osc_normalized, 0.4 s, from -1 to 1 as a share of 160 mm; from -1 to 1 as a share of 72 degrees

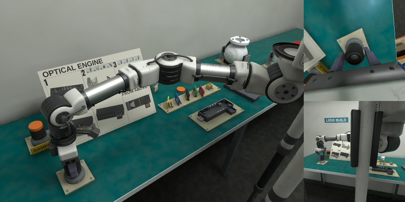R 692 493 64, 0 0 -100, -86 50 0, 59. Base. Camera 259 722 657, 43 -67 -60, -82 -57 5

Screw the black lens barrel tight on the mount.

[0.000, 0.000, 0.000, 0.000, 0.000, 0.004, 0.16, 0.000, 0.000, 0.000]
